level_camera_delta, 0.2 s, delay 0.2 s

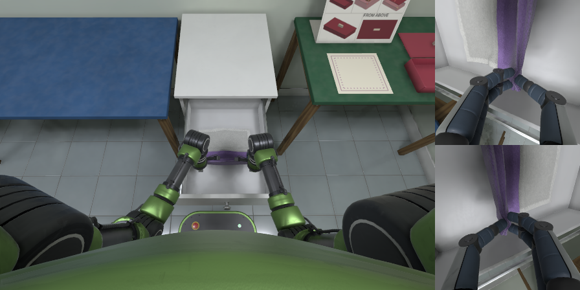R 155 912 329, 0 92 39, 2 -39 92, 0, tips 0 -9 144, 12 8 146, -12 7 147. L -74 913 337, 0 92 39, -1 39 -92, 0, tips 0 20 143, 12 3 145, -12 4 145. Base. Head 0 66. Camera 1610, 0 91 40, 100 0 0

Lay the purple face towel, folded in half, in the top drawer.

R500509491498500500500t500526485i500478488m500476487 L499509491497500500500t500477490i500518489m500517489 B500500500 E499500
